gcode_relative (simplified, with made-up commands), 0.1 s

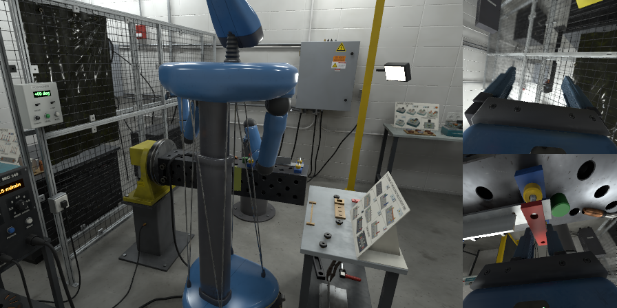R 444 91 237, 44 10 -89, -24 97 -1, 28. L 346 677 550, 46 78 -42, -86 50 0, 94. Base. Camera -1107 -709 791, 81 50 -31, 53 -85 1

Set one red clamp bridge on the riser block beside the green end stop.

T1 G91 G1 X-1.9 Y0.1 Z-0.3 A0.2 B0.0 C0.3 S0.4
